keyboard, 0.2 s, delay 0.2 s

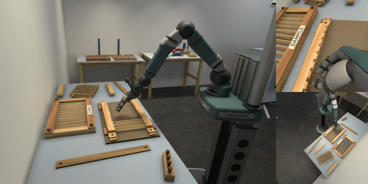R -95 523 1008, -52 62 -59, -27 54 80, 14, tips 15 33 125, 21 61 125, 4 62 125. Base. Camera 617, 2 37 93, 100 -5 0

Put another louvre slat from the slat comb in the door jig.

> a43 w18 i2 q1 j1
